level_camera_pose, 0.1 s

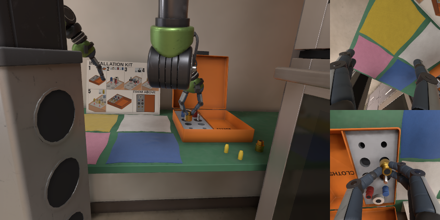R 122 233 812, -5 100 -1, -98 -5 -17, 11, tips 0 -13 145, 12 16 146, -12 15 146. L -336 110 828, 0 100 0, 83 0 56, 126, tips 0 75 145, 12 -74 147, -12 -74 147. Base. Camera 343, 1 27 96, 100 -5 0
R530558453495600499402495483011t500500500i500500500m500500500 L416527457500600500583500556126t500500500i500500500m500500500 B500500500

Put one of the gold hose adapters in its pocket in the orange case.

R531558453495600499402495483000t500510496i500492497m500491497
